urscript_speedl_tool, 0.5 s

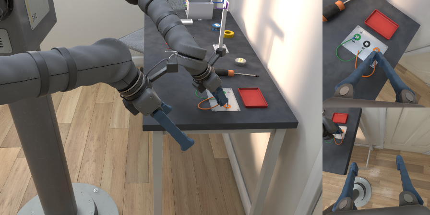R 38 493 612, 55 81 20, 34 0 -94, 124. L 213 617 910, 51 81 29, 50 0 -87, 0. Camera 655, 0 58 81, 100 -1 0

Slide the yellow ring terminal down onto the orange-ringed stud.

speedl(in_tool([0.000, 0.000, 0.000, 0.00, 0.00, 0.00]), a=5) # right
rq_move(0) # right
speedl(in_tool([-0.005, 0.001, 0.006, 0.00, 0.00, 0.00]), a=5) # left
rq_move(255) # left
